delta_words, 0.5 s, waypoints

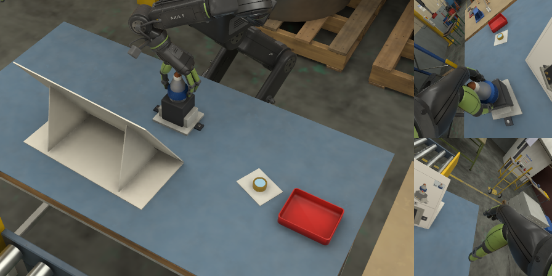R -492 878 1356, 0 100 0, -70 0 -71, 96, tips 15 -12 123, 21 106 124, 4 106 125, -13 107 122, -28 104 102. L -55 1092 1202, 0 100 0, -94 0 34, 51, tips 16 -13 124, 24 -80 125, 6 -78 125, -10 -43 56, -22 -42 51. Base. Camera 2069, 2 73 68, 100 -2 0

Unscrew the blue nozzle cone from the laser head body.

R right 0 L near 1 open 14t499506500i500494500m500492501r500502506l500502505 B500500500
